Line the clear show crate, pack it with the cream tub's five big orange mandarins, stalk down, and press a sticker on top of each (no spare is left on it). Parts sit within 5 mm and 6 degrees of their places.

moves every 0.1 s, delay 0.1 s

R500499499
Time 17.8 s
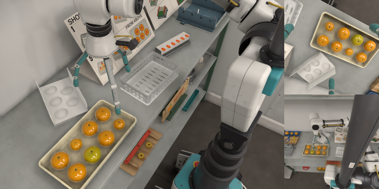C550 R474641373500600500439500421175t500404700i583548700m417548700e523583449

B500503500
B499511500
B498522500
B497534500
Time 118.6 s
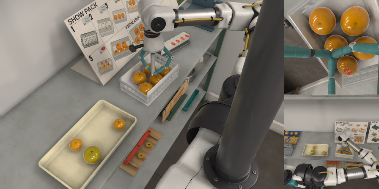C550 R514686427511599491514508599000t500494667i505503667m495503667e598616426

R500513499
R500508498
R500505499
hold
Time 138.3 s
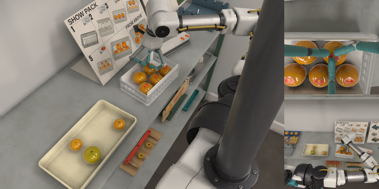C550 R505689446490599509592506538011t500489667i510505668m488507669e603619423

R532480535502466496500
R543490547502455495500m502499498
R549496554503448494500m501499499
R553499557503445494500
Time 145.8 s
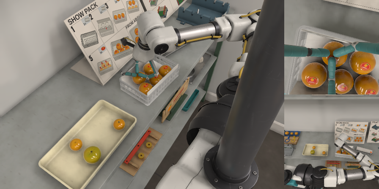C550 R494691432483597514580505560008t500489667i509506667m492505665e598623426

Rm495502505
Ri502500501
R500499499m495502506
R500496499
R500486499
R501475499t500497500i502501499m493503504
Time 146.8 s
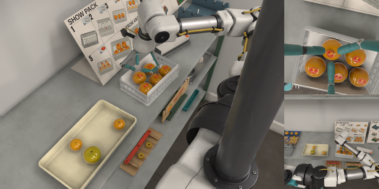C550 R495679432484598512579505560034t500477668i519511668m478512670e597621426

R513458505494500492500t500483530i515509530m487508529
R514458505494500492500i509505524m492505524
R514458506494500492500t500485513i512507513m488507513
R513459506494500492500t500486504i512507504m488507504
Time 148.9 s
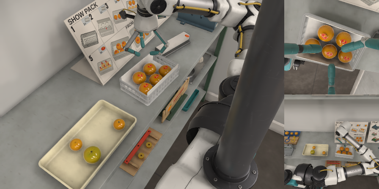C550 R501662433498599510576495565039t500474668i522513668m477513668e590618429

R495520492506496502500t500512500i489494500m510494500
R495523491506496502500t500501500i498499500m503499500
R495527491506496501500t500504498i496498498m504498498
R495529490505496501500t500503500i498498500m502499500
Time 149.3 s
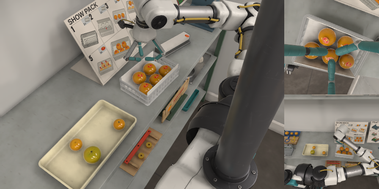C550 R500669431496599516573492568020t500484668i514508668m486508668e591619429

R494530491505496501500i496498500m504498500
R494529491505496501500t500499501i500500501m500500501
R495525492505497501500t500503498i496498498m504498498
R496519493504497501500t500502500i499499500m502499500
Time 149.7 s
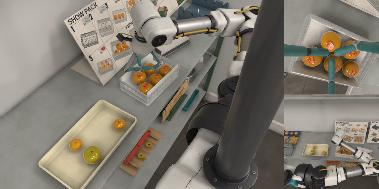C550 R498679429495598521570488571013t500487668i511506667m488507667e591622429

R498512495t500502499i498499499m502498499
Rt500504498i495497498m505497498
R500501498t500499501i500500501m500500501
hold
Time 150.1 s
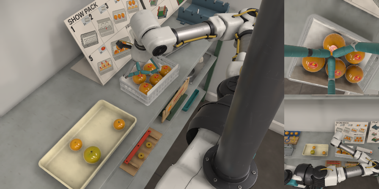C550 R497683428494597524568487572003t500492665i506504666m493504665e591624429

hold
hold
R500501499
R499504500
R499508501
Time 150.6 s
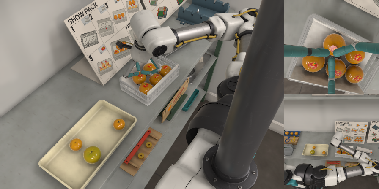C550 R497683428493597524568487572009t500489668i509505668m491505668e591624429

R499511502
R499511502
R500509501
R500505500
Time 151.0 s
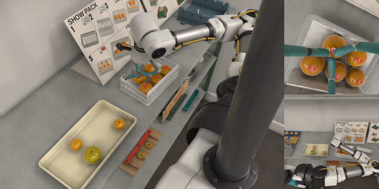C550 R497687429493597524568487572009t500489668i509505668m491505668e591625428

hold
R500500499
hold
R500499499
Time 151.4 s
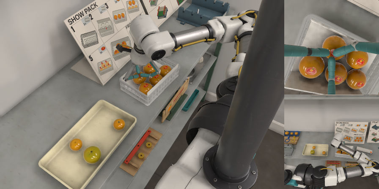C550 R497688430493597524568487572009t500489668i509505668m491505668e591626428

hold
R500500499
R499501499
R499503500
R499506500
R499506500
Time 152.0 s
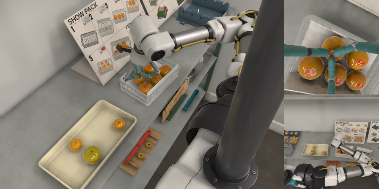C550 R496690430493597524568487572009t500489668i509505668m491505668e591626428

R500505500
Rt500505500i496497500m504497500
R501501500
R501501500t500506499i496498500m504498500
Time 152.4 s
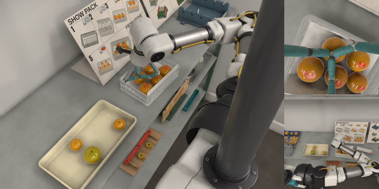C550 R496691430493597524568487572003t500492668i507504667m493504667e591626428

R502501500t500500499i496498500m504498500
R502500501t500504497i497498498m503498498
Rt500506497i494497497m505497497
Rt500507497m506497497
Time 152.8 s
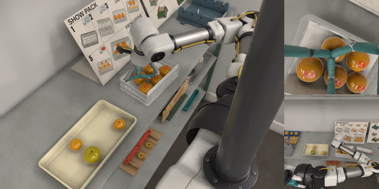C550 R497691431493597524568487572000t500494667i505502667m495502666e591626428

Rt500506497i493497496m506497497
Ri493496496m507496496
R501498499t500506496i492495495
R501496498t500507496i491495495m508495495
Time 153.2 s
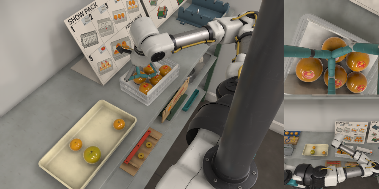C550 R497691431493597524568487572000t500495666i505503667m495503666e592626428

R501491498
R500486498
R500479499
R499478499
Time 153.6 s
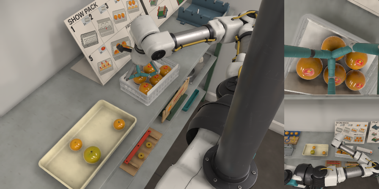C550 R497689431493597524568487572000t500495666i504502667m495503666e592626428

R499480499
R500486499
R500491499
hold
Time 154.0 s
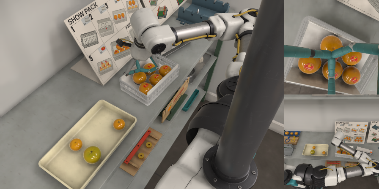C550 R497683431493597524568487572000t500495666i504502667m495503666e591624428

hold
hold
R498502501498503504500
R497506503497505507500
R497512504496506509500
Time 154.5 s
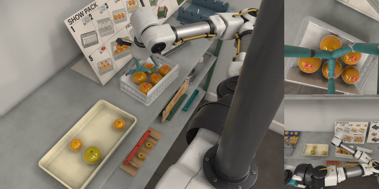C550 R497683431493597524569488572000t500495666i504502667m495503666e591624428

R498517504496506508500
R498518502497504506500
R499516500
R499511499
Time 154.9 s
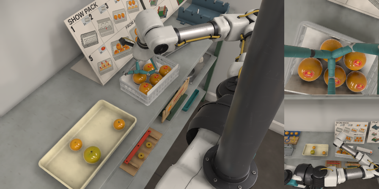C550 R495688433486597520574497567000t500495666i504502667m495503666e596624426

R500507499
R500503499
hold
R499501499t500504497i495497496m505497497
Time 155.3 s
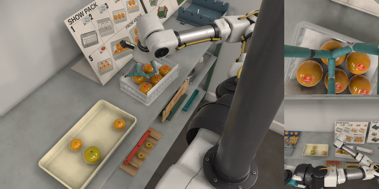C550 R495690433485597520574498567000t500495666i504502666m495503666e597624426

R498501500t500498500i500500499m499500500
R497501500t500494501i504503501m496503501
R496501500i505503502m495503502
hold
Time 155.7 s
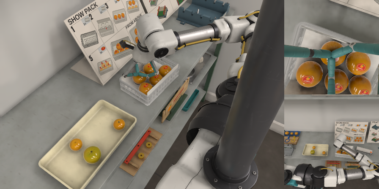C550 R495691433485597520574498567001t500493666i506503666m494503665e597624426

Ri504502502m496503503
Rm497502503
Ri504502502m496502504
Ri503501503
Ri503501503m496503505
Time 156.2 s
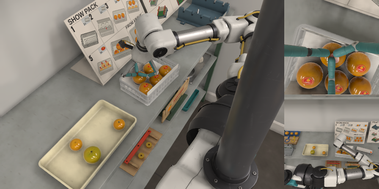C550 R494690433485597520574498567008t500489667i509505666m492505665e596625426

R500500499i503501503
R500499499m496503505
R500492499
R500481499499500499500
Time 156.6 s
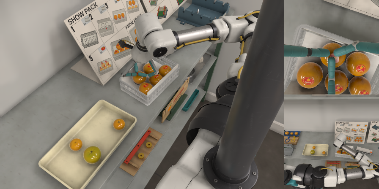C550 R494690433485597520574498567009t500489667i510506668m491505667e596625427

R500467499497500497500m496503504
R500452499493500494500i498499499m500500499e485488507
R500449499490500493500i498499498m502498497
R500454499489500492500m503498497
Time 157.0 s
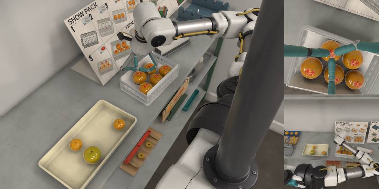C550 R494680433488598516574498567012t500489667i511506669m488507670e594623428

R501467498492499494500
R501480498495499496500
hold
R500496498
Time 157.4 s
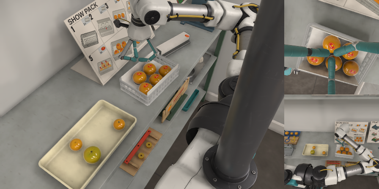C550 R495671432494600507574500567009t500489667i510505667m490506668e588620430

hold
hold
Rt500496504i502502504m498501503
Rt500478520i517510520m483510519
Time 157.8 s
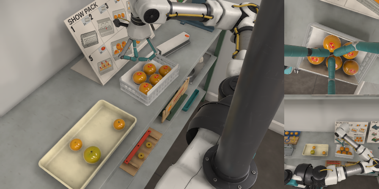C550 R495670432495600506574500567010t500489667i510505667m490506668e587620430

Rt500448531i544525531m456525531
Rt500431525i555532526m444532526
Rt500445509i546527510m454527510
Ri530517500m470517500
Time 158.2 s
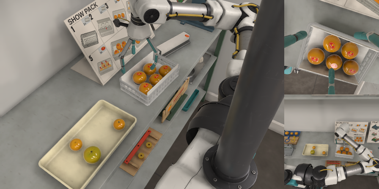C550 R495670432495600506574500567151t500414701i569540702m431540701e587620430

Rt500490499
hold
hold
R501499499500496500500t500507500i495497500m505497500
R501499499501491499500t500512500i490495500m510495500
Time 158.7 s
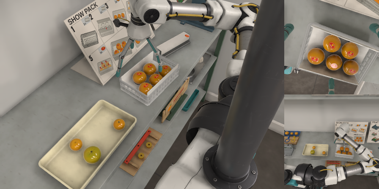C550 R495670432495600506574500567175t500404700i584548700m416548700e587620430

R501500499501483499500t500511500i491495500m509495500
R502500498502477498500t500511499i491495499m509495499
R502500498502472498500t500511499i491495499m509495499
R502500498502471498500t500511500i491495500m509495500
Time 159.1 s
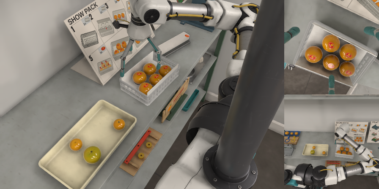C550 R495671432495600507563498577152t500419700i572541700m428541700e587620430

R502500498502470498500t500512500i490494500m511494500
R502500498501470498500t500513500i489494500m511494500
R502500498501470497500t500512500i490494500m510494500
R502500498501470497500t500513500i490494500m510494500
